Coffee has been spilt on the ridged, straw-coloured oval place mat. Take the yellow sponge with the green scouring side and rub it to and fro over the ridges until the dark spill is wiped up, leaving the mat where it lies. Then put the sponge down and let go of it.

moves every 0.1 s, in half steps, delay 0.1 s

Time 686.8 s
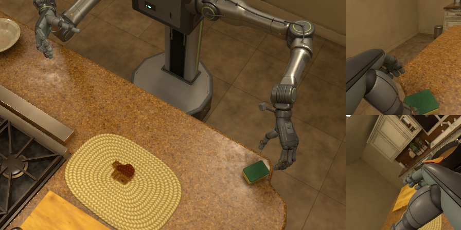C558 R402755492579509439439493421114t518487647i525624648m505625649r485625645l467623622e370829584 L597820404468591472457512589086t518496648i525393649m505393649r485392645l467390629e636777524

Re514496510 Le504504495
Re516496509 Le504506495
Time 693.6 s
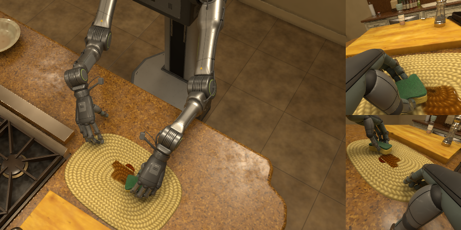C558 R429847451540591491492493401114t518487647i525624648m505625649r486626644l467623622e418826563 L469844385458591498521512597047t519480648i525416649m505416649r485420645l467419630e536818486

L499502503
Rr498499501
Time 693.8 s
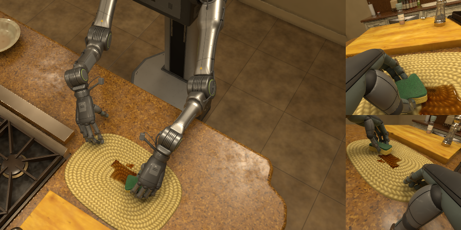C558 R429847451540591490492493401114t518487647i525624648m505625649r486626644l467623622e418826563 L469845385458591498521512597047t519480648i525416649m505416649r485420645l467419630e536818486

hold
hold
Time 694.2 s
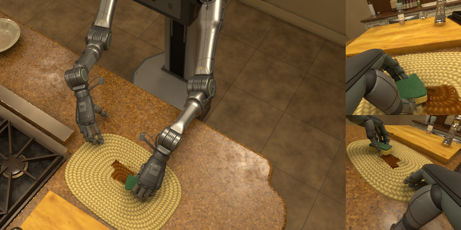C558 R430847451540591490492493401114t518487647i525624648m505625649r485626645l467623622e418826563 L468845385458591498521512597047t519480648i525416649m505416649r485420645l467419630e535818486

L428502540
L409502551t499494500
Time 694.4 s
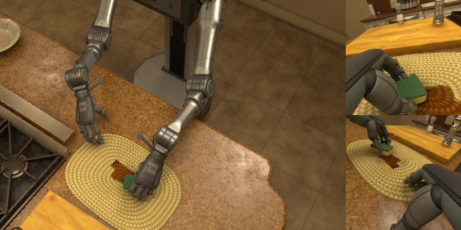C558 R430847451540591490492493401114t518487647i525624648m505625649r485625644l467623622e418826563 L461845389458591498521512597046t519480648i525415649m505416649r485420645l467419630e533820487

L398502556500500500500
L395502558
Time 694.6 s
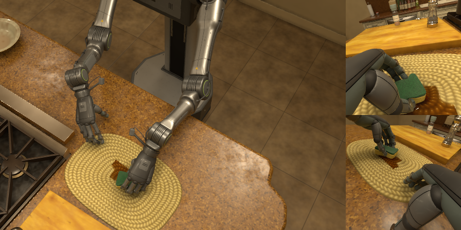C558 R430847451540591490492493401114t518487647i525624648m505625649r485625644l467623622e418826563 L452845393458591497521513597046t518480649i525415649m505416649r485420645l467419630e528822489

L404502554
L418502547
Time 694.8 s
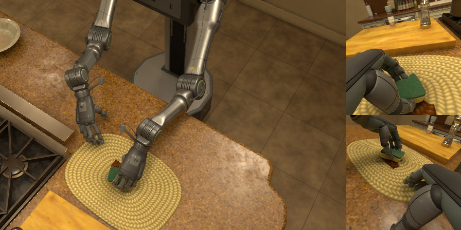C558 R430847451540591490492493401114t518487647i525624648m505625649r485626644l467623622e418826563 L446845396458591497521513597046t518480649i525415649m505416649r485420645l467419630e522824491

L466500528
L516500506
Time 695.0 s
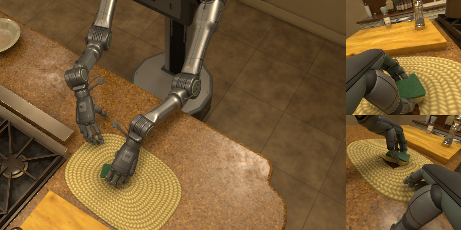C558 R429847451540591490492493401114t518487647i525624648m505625649r486626644l467623622e418826563 L441845399458591497521513597046t518479649i525415649m505416649r485420645l467419630e519824492

L566502487
L594502478i500502500
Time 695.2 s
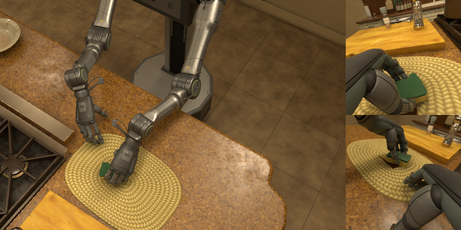C558 R429847451540591490492493401114t518487647i525624648m505625649r486626644l467623622e418826563 L445845398458591497521513597047t520480649i525415649m505416649r485420645l467419630e522825492

Rr498498501 L602502476
R499502503 L592500480
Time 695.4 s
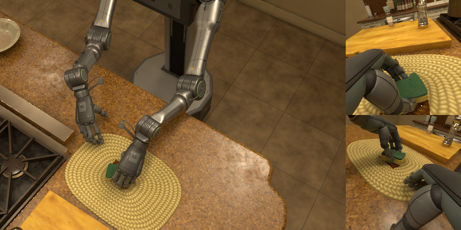C558 R429847451540591490492493401114t518487647i525624648m505625649r486626644l467623622e418826563 L456845396458591497521513597047t520480649i525415649m505416649r485420645l467419630e529826491

Rr498498501 L548500500
Rr498498501 L498500526
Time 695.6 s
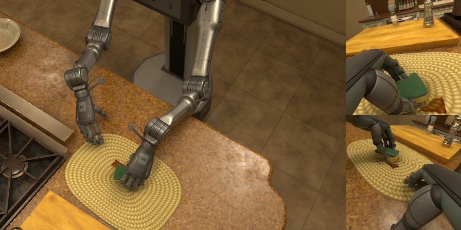C558 R430847451540591490492493401114t518487647i525624648m505625649r485626645l467623622e418826563 L459845396458590497521513597047t520480649i525415649m505416649r485420645l467419630e533827490

L452502551
Rr498498501 L428502565
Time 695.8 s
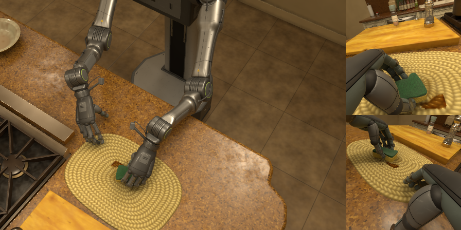C558 R430847450540591490492493401114t518487647i525624648m505625649r485625645l467623622e418826563 L455845400458591497521513597047t518479649i525415649m505415649r485419645l467419630e532829491

L421502569
R498504504 L427502563
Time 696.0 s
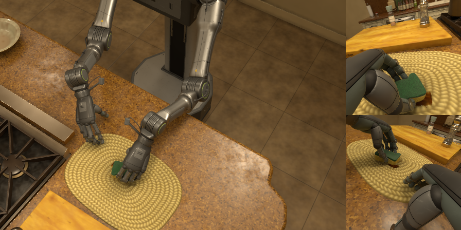C558 R430847451540591490492493401114t518487647i525624648m505625649r485625645l467623622e418826563 L449845405458591497521513597047t518479649i525415649m505416649r485419645l467419630e528832494

L469502540
R499504503 L521502513
